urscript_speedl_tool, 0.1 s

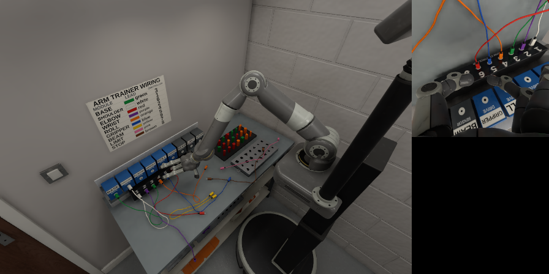R -168 936 739, -53 82 21, -79 -40 -46, 26, tips 0 -25 158, 30 124 157, 0 24 160, -30 125 156. Base. Camera 1084, -1 67 74, 100 2 0

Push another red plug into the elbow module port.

speedl(in_tool([0.036, 0.027, -0.141, 0.36, -0.25, 0.54]), a=5)
rq_move(211)
set_thumb([0.000, 0.000, 0.000])
set_index([0.000, 0.000, 0.000])
set_middle([0.000, 0.000, 0.000])
set_ring([0.000, 0.000, 0.000])
set_base([0.000, 0.000, 0.00])
